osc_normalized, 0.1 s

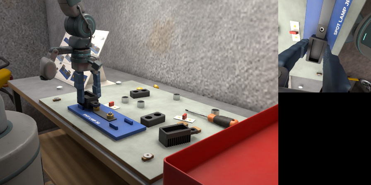R 381 87 67, -1 5 -100, -100 7 1, 45. Base. Camera -63 -675 362, 65 70 -30, 73 -68 0

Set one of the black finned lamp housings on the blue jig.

[0.002, -0.002, -0.007, -0.005, 0.001, 0.000, 0.19, 0.000, 0.000, 0.000]
